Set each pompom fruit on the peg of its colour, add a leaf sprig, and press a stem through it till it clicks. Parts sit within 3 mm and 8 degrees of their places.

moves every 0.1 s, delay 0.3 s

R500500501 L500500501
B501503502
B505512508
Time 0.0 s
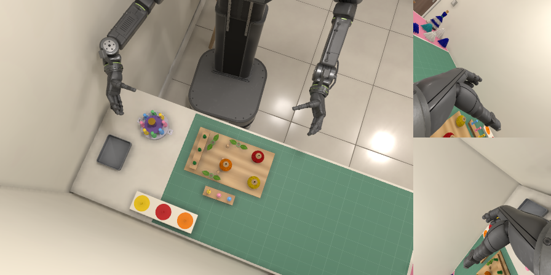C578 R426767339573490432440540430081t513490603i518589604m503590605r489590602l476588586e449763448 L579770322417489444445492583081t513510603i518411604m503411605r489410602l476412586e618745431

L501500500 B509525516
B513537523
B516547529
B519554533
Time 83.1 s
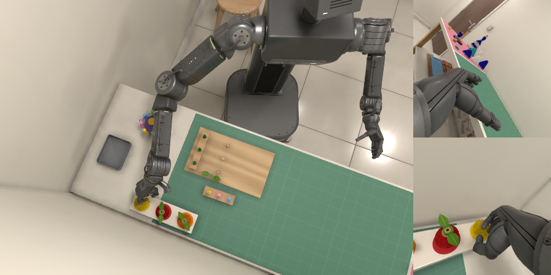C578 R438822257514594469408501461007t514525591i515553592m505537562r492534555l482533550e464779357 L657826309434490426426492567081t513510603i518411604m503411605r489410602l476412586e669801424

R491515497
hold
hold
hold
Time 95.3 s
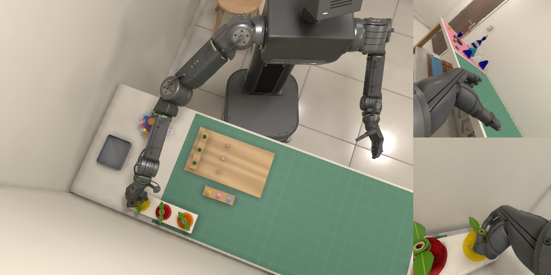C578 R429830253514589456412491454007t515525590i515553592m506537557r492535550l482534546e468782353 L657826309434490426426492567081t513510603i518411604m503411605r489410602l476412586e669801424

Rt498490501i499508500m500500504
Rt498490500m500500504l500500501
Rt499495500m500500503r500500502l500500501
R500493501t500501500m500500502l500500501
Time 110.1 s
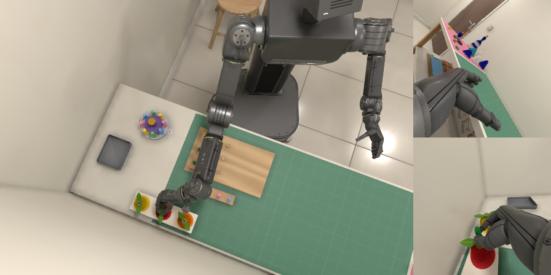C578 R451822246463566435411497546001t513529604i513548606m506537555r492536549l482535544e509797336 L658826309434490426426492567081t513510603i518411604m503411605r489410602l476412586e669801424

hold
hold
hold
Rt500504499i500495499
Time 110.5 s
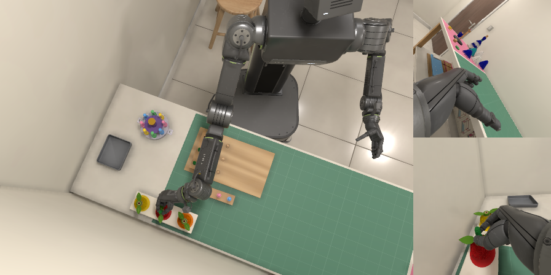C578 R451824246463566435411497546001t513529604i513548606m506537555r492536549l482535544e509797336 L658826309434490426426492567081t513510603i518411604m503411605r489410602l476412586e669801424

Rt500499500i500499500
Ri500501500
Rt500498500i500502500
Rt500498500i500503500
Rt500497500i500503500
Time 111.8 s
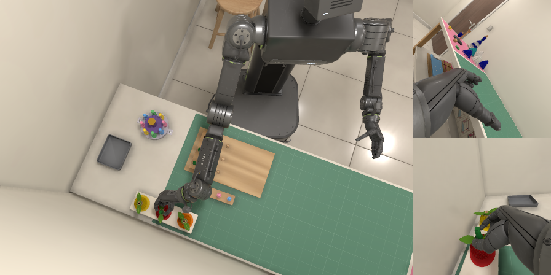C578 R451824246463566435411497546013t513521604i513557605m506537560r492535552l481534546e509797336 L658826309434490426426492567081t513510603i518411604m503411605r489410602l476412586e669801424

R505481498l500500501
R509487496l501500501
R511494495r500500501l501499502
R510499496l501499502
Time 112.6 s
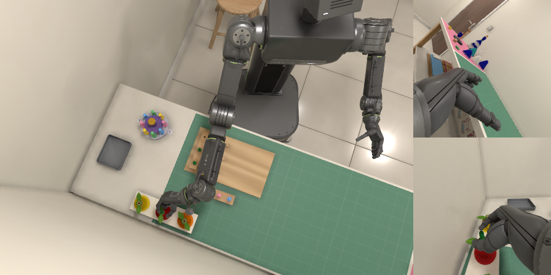C578 R455817244463566435411497546013t513521604i513557605m505537562r492534555l482533550e510796335 L658826309434490426426492567081t513510603i518411604m503411605r489410602l476412586e669801424

R498515499
R498516498501500499500i498501500
Ri498501500
hold
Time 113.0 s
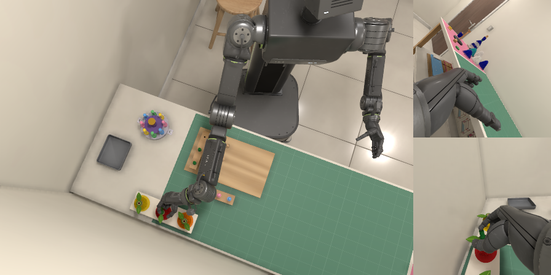C578 R455819244463565434412496546013t513521604i515556605m505537562r492534555l482533550e510795334 L658826309434489426426492567081t513510603i518411604m503411605r489410602l476412586e669801424

R498510499i497501501
R499504500i496501501
R499498501
R498494502i496501500
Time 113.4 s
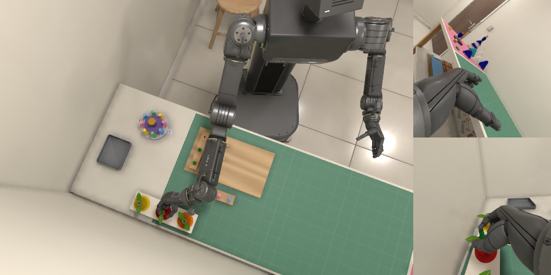C578 R455819244462565434412495547013t513521604i515557605m505537562r492534555l482533550e510794334 L658826310434489426426492567081t513510603i518411604m503411605r489410602l476412586e669801424

R494494504i496501500
R489495507
R488501508i499500500
R491511507i500499499
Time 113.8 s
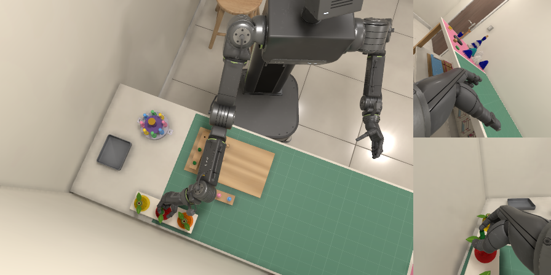C578 R455818244463566435411496546013t513521604i512557606m505537562r492534555l482533550e511795334 L658827309434490426426492567081t513510603i518411604m503411605r489410602l476412586e669802424

R494518504
R497519502
R499515502
R500510502
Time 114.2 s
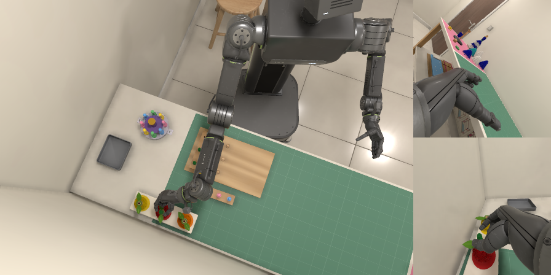C578 R452819245463566435411497546013t513521604i512557605m505537562r492534555l482533550e509796335 L658826309434490426426492567081t513510603i518411604m503411605r489410602l476412586e669801424

hold
hold
hold
hold
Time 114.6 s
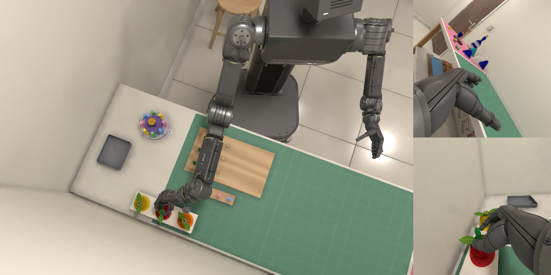C578 R451824246463566435411497546013t513521604i512557605m505537562r492534555l482533550e509797336 L658826309434490426426492567081t513510603i518411604m503411605r489410602l476412586e669801424

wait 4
Rt500505500i501496500
hold
hold
Rt500504500i500497500
Rt500504500i500497500
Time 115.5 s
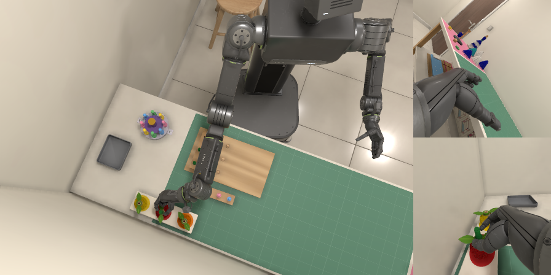C578 R451825246463566435411497546012t513522604i512556605m505537562r492534555l482533550e509797336 L658826309434490426426492567081t513510603i518411604m503411605r489410602l476412586e669801424

Ri500497500
Rt499504500i500496500
Rt500501500i499500500
Rt500505498i500496498m500500499r500500499l500500499
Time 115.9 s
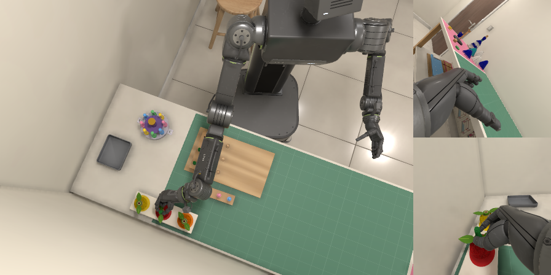C578 R451825246463566435411497546004t513527604i513552605m505537562r492534555l482533550e509797336 L658826309434490426426492567081t513510603i518411604m503411605r489410602l476412586e669801424

Rt501507498i501494498m500500497r500500497l501500498
Rt500508498i501493498
R500497501m500500497l501500498
R500496501m500500497r500500498l500500498
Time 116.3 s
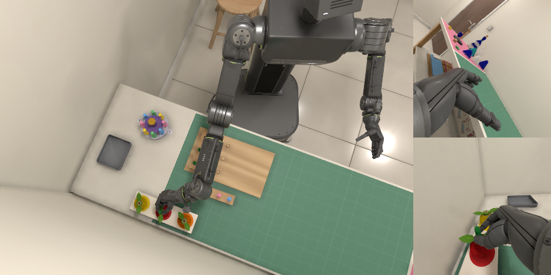C578 R451825246463566435411497546002t513529604i513551605m505537562r492534555l482533550e509797336 L658826309434490426426492567081t513510603i518411604m503411605r489410602l476412586e669801424

R500496501r500500498l500500498
R499496501i501493498m500500497r500500498l500500498
hold
Rm500500498r500500498l500501498
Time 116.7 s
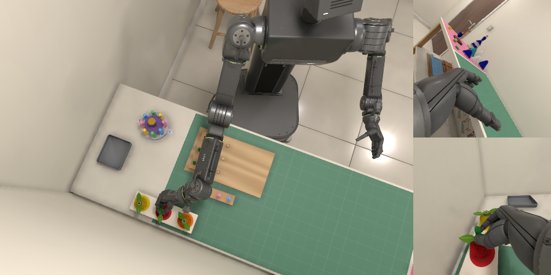C578 R451824246463566435411497546001t513530605i513550605m505537558r492534552l482533547e509797336 L658826309434490426426492567081t513510603i518411604m503411605r489410602l476412586e669801424

R500499501
hold
hold
Rt501507498m500500499r500501499l500501499
hold
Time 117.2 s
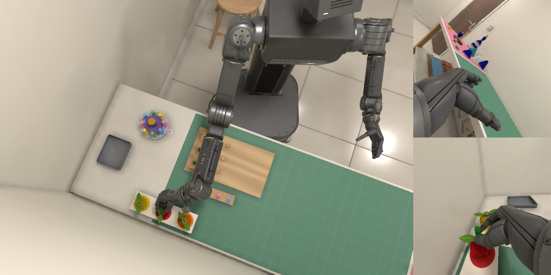C578 R451823246463566435411497546001t513530605i513550605m505537555r492534550l482534545e509797336 L658826309434490426426492567081t513510603i518411604m503411605r489410602l476412586e669801424

hold
R499500501500493500500
R498500502500486500500e487514518
R497500502500480500500
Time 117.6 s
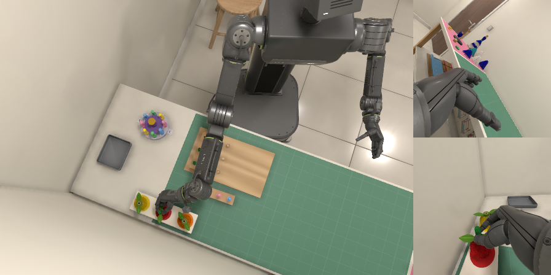C578 R451823246463566435411497546001t513530605i513550605m505537555r492535548l482535544e509797336 L658826309434490426426492567081t513510603i518411604m503411605r489410602l476412586e669801424

R497500502500477500500
R497500502500476500500
R497500502499476500500
R497499502499476500500
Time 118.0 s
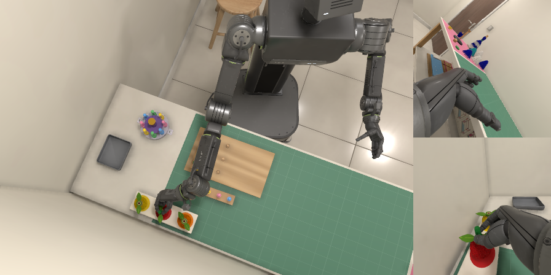C578 R451824246471567431407497536001t513530605i513550605m505537555r492535548l482535544e506800340 L658826309434490426426492567081t513510603i518411604m503411605r489410602l476412586e669801424

R497499501499476500500
R497499501500476500500
R497500501500476500500
R497499501500476500500
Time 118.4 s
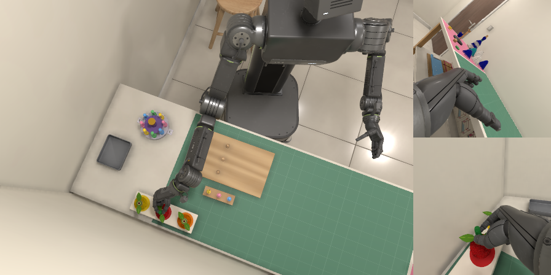C578 R451824246488567427401497514001t513530605i513550605m505537554r492535548l482535544e501804348 L658826309434490426426492567081t513510603i518411604m503411605r489410602l476412586e669801424

R497500501499476500500
R497499501499477500500
R497500501500477500500
R498500500500476500500
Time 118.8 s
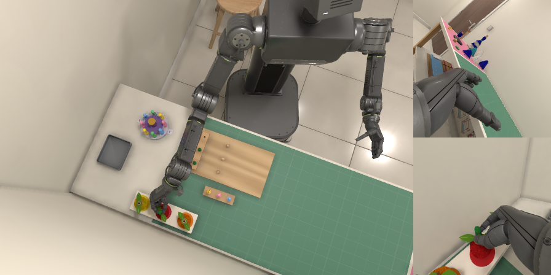C578 R451824246510567426401497484001t513530605i513550605m505537554r492535548l482535544e493805353 L658826309434490426426492567081t513510603i518411604m503411605r489410602l476412586e669801424

R497500500500476500500
R497500500500476499500
R496500501500477499500
R496500500500477500500
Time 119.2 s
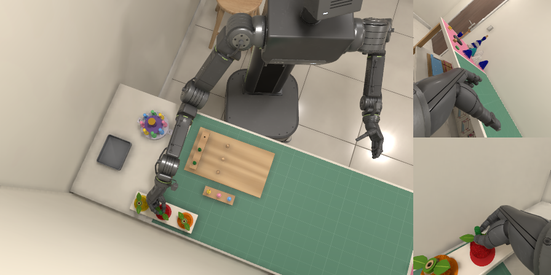C578 R451825245528567431409496459001t513530605i513550605m505537554r492535548l482535544e483801357 L658826309434490426426492567081t513510603i518411604m503411605r489410602l476412586e669801424

R496500500500478500500
R498499500499484500500
hold
hold
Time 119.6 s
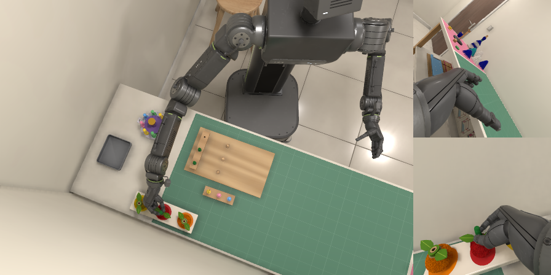C578 R450825246545567441422497437001t514530605i513550605m505537554r492535548l482535544e475793356 L658826309434490426426492567081t513510603i518411604m503411605r489410602l476412586e669801424

hold
R500499501500499500500
hold
hold
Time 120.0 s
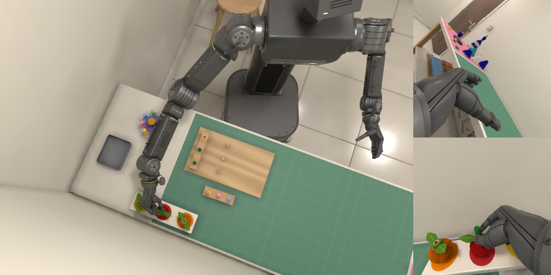C578 R450825245553566447432496427001t514530605i513550605m505537554r492535548l482535544e474790353 L657826309434490426426492567081t513510603i518411604m503411605r489410602l476412586e669801424

hold
hold
Rt499507497i501494498r500501500
hold
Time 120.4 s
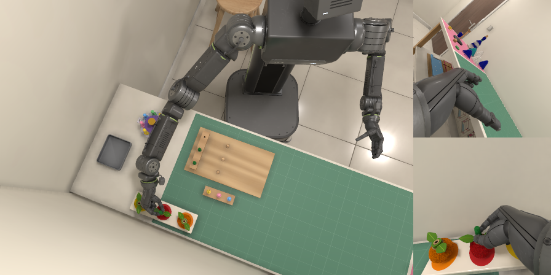C578 R450825245553566448432497427001t514530605i513550605m505537554r492535548l482535544e474789353 L657826309434490426426492567081t513510603i518411604m503411605r489410602l476412586e669801424

hold
hold
hold
R501499501
hold
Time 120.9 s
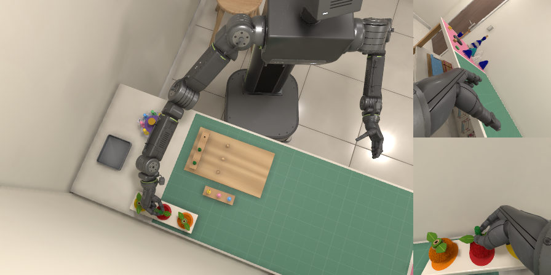C578 R450825246553566448432497427001t513530604i513550605m505537554r492536548l482535544e474789353 L657826309434490426426492567081t513510603i518411604m503411605r489410602l476412586e669801424

hold
hold
hold
hold
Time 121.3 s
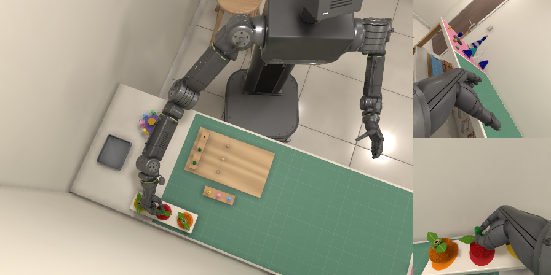C578 R450825246553566448432497427001t513530604i513550605m505537554r492536548l482535544e474789353 L657826309434490426426492567081t513510603i518411604m503411605r489410602l476412586e669801424

hold
R501499501500504500500e496500506
R501499501500508500500
R502499502500511500500
R502499502500512500500
R502499502500509500500
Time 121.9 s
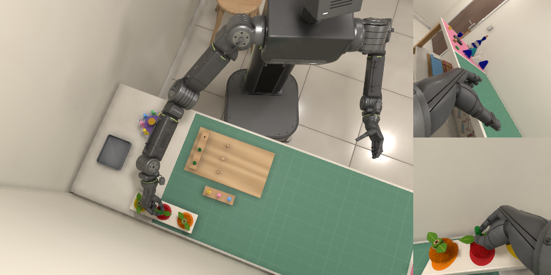C578 R450825245553566447432497427001t513530604i513550605m505537554r492536548l482535544e474789353 L657826309434490426426492567081t513510603i518411604m503411605r489410602l476412586e669801424

hold
hold
hold
hold
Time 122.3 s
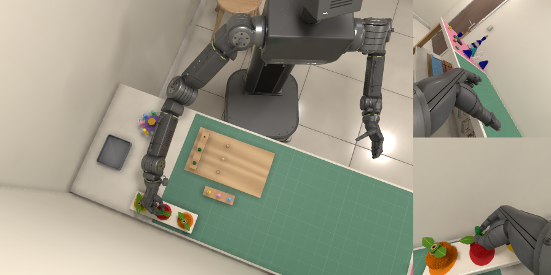C578 R450825246546567442423497436001t512530604i513550605m505537554r492536548l482535544e473791357 L658826309434490426426492567081t513510603i518411604m503411605r489410602l476412586e669801424

hold
Rt501505499i501495499
Rt500502500i500498500
Rt500499500i500501500
Rt500499500
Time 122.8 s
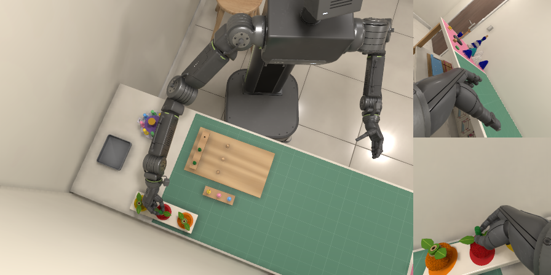C578 R450825246545567441422497437001t512530604i513550605m505537554r492536548l482535544e473791357 L657826309434490426426492567081t513510603i518411604m503411605r489410602l476412586e669801424

Rt500498500i500502500
Rt500497500i500502500
Rt500495500i500505500m500500501r500500501l500500501
Rt500495500m500501503r500500503l500498502
Rt500496500i499503500m500500504r500498505l500499502
Rt500497500m500500505l501498503
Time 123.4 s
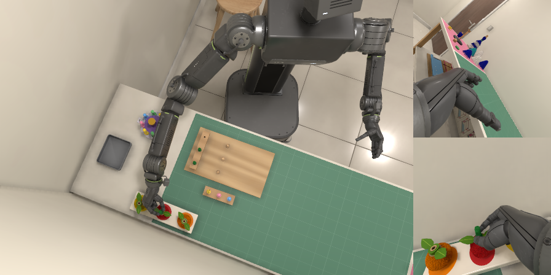C578 R450825246545567441422497437004t512528604i513552605m505537554r492536548l482535544e473791357 L657826309434490426426492567081t513510603i518411604m503411605r489410602l476412586e669801424

R500497502m500500503r499500503l501498503
R497486507r500500502
R495476515m500500502r500500502l500500501
R499474530l500500501
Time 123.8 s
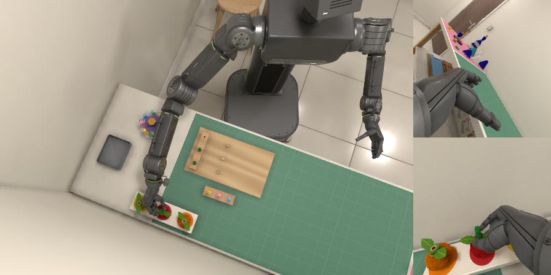C578 R450825246545567441422497437011t512523604i513557605m505537558r492534553l482533546e473791357 L657826309434490426426492567081t513510603i518411604m503411605r489410602l476412586e669801424

R507479544
R516490554500500499500m500500501l500500501
R523499558m500500501
R528506560
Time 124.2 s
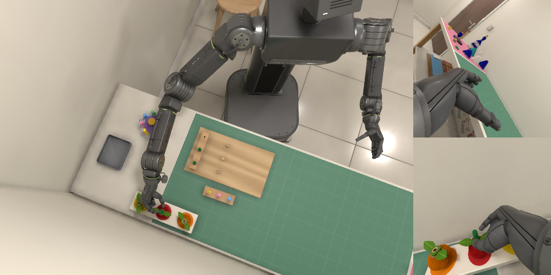C578 R449819249545567441422497437012t512522604i512557605m506537561r492534555l482532548e469791362 L657826309434490426426492567081t513510603i518411604m503411605r489410602l476412586e669801424

R529509561500500499500l500501501
R529510562
R529510562500500498500
R528510562
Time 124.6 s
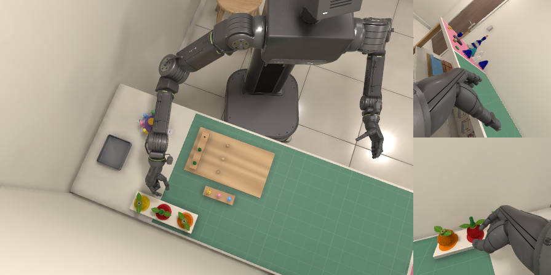C578 R454818264545566440422497438012t512522604i512557605m506537562r492534555l482532549e465793382 L657826309434490426426493567081t513510603i518411604m503411605r489410602l476412586e669801424

R528510562
R527511562501500499500
R527511561
R527511561501500499500
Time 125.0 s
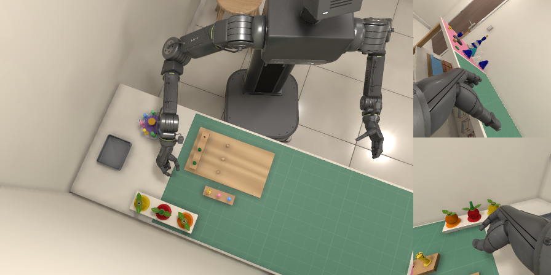C578 R464821286546566440421498438012t512522604i512557605m506537562r492534555l482533550e468796402 L657826309434490426426492567081t513510603i518411604m503411605r489410602l476412586e669801424

R527511558
R525513545
R523514528500500499500
R516512514
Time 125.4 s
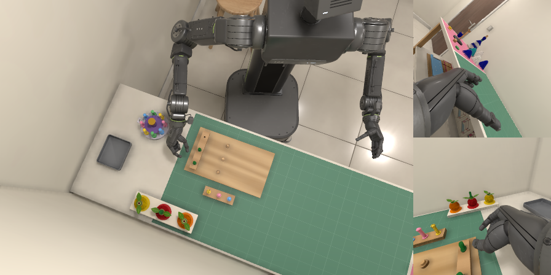C578 R473825305546566440421499438012t512522604i512557605m506537562r492534555l482533550e476798421 L658826309434490426426492567081t513510603i518411604m503411605r489410602l476412586e669801424

R509507505e505500505
Re499498502
hold
hold
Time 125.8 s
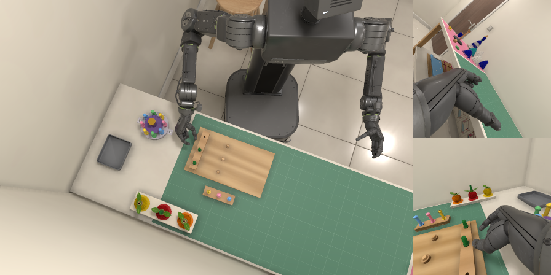C578 R480828317546566440421500438012t512522604i512557605m506537562r492534555l482533550e485798432 L658826309434489426426492567081t513510603i518411604m503411605r489410602l476412586e669801424

hold
hold
hold
hold
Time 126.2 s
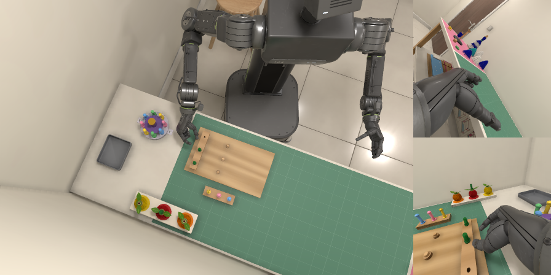C578 R481829317547566441421500438012t512522604i512557605m506537562r492534555l482533550e484797433 L658826309434490426426492567081t513510603i518411604m503411605r489410602l476412586e669802424

R499501499
hold
hold
R500500500
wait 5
R505505495
R509510490
R513514485
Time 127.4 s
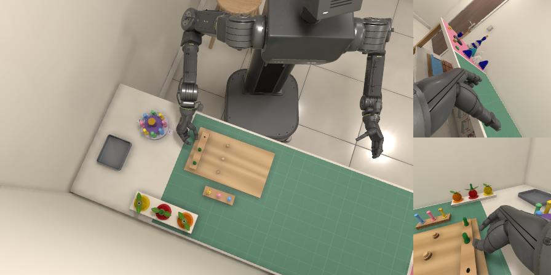C578 R481829317547566441421500438012t512522604i512557605m506537562r492534555l482533550e484797432 L658826309434490426426492567081t513510603i518411604m503411605r489410602l476412586e669802424

R515515482
R513515484
R511513487
R507509492
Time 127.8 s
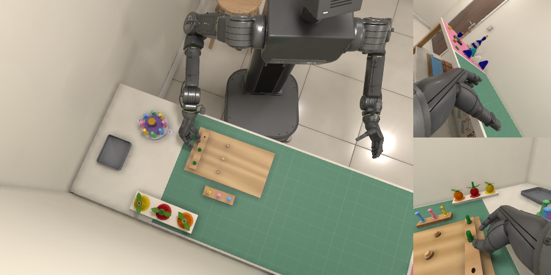C578 R483833314547565441421500438012t512522604i512557605m506537562r492534555l482533550e486801430 L658826309434490426426492567081t513510603i518411604m503411605r489410602l476412586e669802424

hold
R502501498
hold
hold
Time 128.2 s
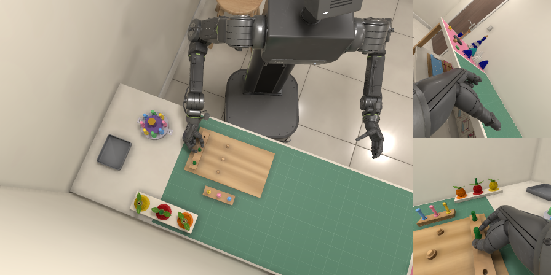C578 R487837310547565441421500438012t512522604i512557605m506537562r492534555l482533550e490806426 L658826309434490426426492567081t513510603i518411604m503411605r489410602l476412586e669802424

hold
Rt500504500i500495500
hold
Rt500504500i500495500
Rt501504500i501494500
Rt500504500
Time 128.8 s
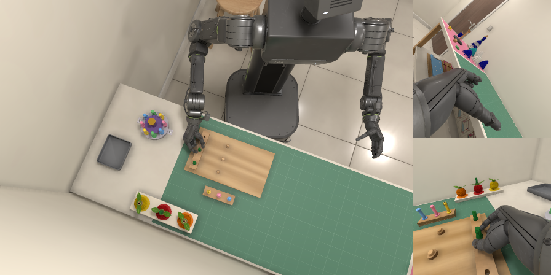C578 R487837310547566441421500438012t512522604i512556605m506537562r492534555l482533550e490806425 L658826309434490426426492567081t513510603i518411604m503411605r489410602l476412586e669802424

hold
Rt500499500
Rt501504499i501493498m500500499r500500499l500500499
Rt501507498i501491497m500500497r500500497l500500498
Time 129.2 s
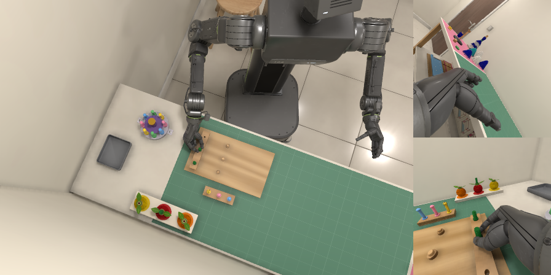C578 R487837310547566441421500438004t513527604i513550606m506537562r492534555l482533550e490806425 L658826309434490426426492567081t513510603i518411604m503411605r489410602l476412586e669802424

Rl501500498
R500494500t500508498i501492497m500500497l501500498
R500483501m500500497r500500498l501501498
R498469499t501508498r500500498l500500498
